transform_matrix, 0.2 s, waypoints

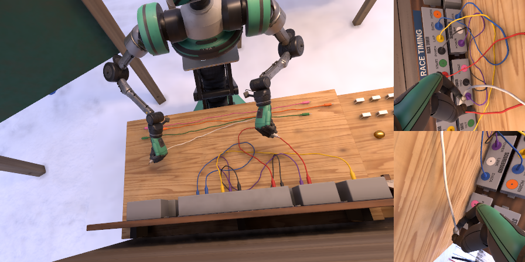R 486 -345 72, 40 -71 -58, 74 62 -26, 1, tips 16 36 124, 17 59 126, 7 45 63, -10 43 56, -22 42 50. L 461 224 143, 50 57 -65, -76 65 -1, 2, tips 15 -35 124, 16 -58 125, 7 -45 63, -10 -43 56, -22 -42 51. Base. Camera 750 26 1021, -37 -14 -92, 8 98 -18
right matrix: -0.546 0.737 0.399 0.486 0.320 0.623 -0.713 -0.345 -0.774 -0.262 -0.576 0.072; gripper: 0.001; thumb: 0.016 0.036 0.124; index: 0.017 0.059 0.126; middle: 0.007 0.045 0.063; ring: -0.010 0.043 0.056; little: -0.022 0.042 0.050
left matrix: -0.414 -0.762 0.498 0.461 -0.504 0.648 0.571 0.224 -0.758 -0.015 -0.652 0.143; gripper: 0.002; thumb: 0.015 -0.035 0.124; index: 0.016 -0.058 0.125; middle: 0.007 -0.045 0.063; ring: -0.010 -0.043 0.056; little: -0.022 -0.042 0.051
base: 0.000 0.000 0.000

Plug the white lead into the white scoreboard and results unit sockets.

right matrix: -0.601 0.646 0.470 0.500 0.230 0.704 -0.672 -0.351 -0.765 -0.296 -0.572 0.072; gripper: 0.000; thumb: 0.018 0.053 0.118; index: 0.019 0.042 0.119
left matrix: -0.485 -0.652 0.583 0.476 -0.447 0.758 0.475 0.162 -0.751 -0.031 -0.659 0.153; gripper: 0.000; thumb: 0.016 -0.051 0.119; index: 0.018 -0.043 0.120; ring: -0.010 -0.042 0.056
base: 0.001 0.000 -0.001
